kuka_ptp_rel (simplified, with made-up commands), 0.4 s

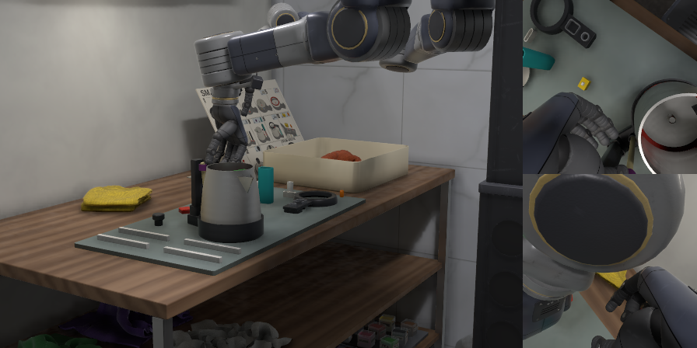R joints 40 79 -75 87 65 -69 23, 589 -138 251, -1 1 -100, 92 39 0, 19, tips 15 23 125, 15 71 125, 6 44 74, -10 40 66, -21 39 59. L joints -8 80 -83 43 77 -87 -51, 547 -16 144, 14 60 -78, 16 77 62, 31, tips 14 -20 125, 21 -66 125, 4 -66 126, -12 -67 121, -28 -69 109. Torso joints 675. Base. Camera -445 1311 456, 54 -82 -20, -83 -55 -1

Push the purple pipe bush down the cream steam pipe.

R: PTP_REL {A1 -0.35, A2 0.21, A3 0.10, A4 -0.40, A5 0.14, A6 -0.11, A7 -0.05}
R: GRIP(19.3)
L: PTP_REL {A1 -0.24, A2 -1.97, A3 -2.45, A4 -1.99, A5 0.71, A6 3.50, A7 -1.19}
L: GRIP(14.7)
L: SET_thumb({thumb_x 0.0, thumb_y -4.9, thumb_z -0.1})
SET_torso({t1 -1.6})
